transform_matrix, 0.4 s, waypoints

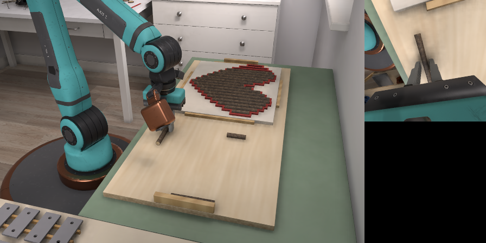R 366 -255 34, 0 0 -100, 94 -35 0, 22. Camera 372 -1155 603, 4 85 -52, 100 -6 -2
matrix: 0.348 0.938 0.001 0.366 0.938 -0.348 -0.002 -0.255 -0.001 0.002 -1.000 0.034; gripper: 0.022

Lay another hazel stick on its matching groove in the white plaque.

matrix: 0.339 0.941 0.001 0.366 0.941 -0.339 -0.002 -0.255 -0.001 0.002 -1.000 0.032; gripper: 0.000
